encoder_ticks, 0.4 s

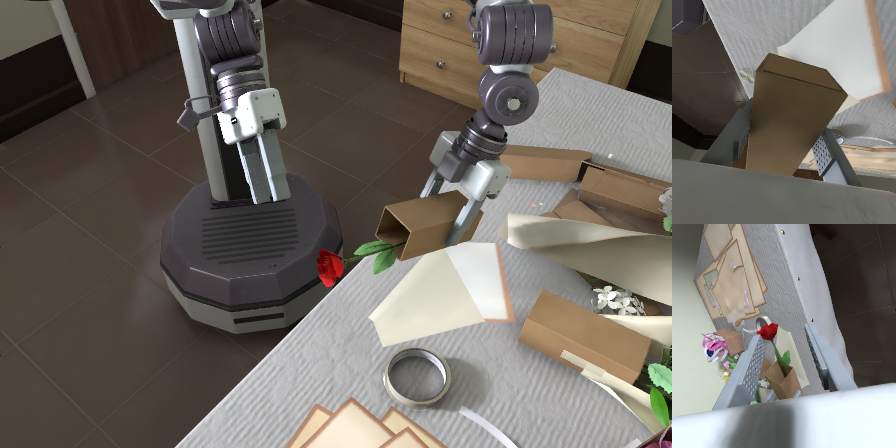R joints 102 1 -97 85 -71 -26 53, 643 80 176, 63 14 -76, -65 -44 -62, 52. L joints 91 42 -95 54 -72 22 39, 638 324 76, 15 -37 -91, 91 41 -1, 62. Torso joints 587. Camera 1222 85 704, -70 10 -71, 15 99 -1
3209,2059,947,3012,1236,1754,2647,52,3083,2523,969,2660,1223,2301,2496,62,587

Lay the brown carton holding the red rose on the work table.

3214,2104,953,3078,1216,1749,2666,104,3080,2372,783,2398,1259,2388,2494,60,587
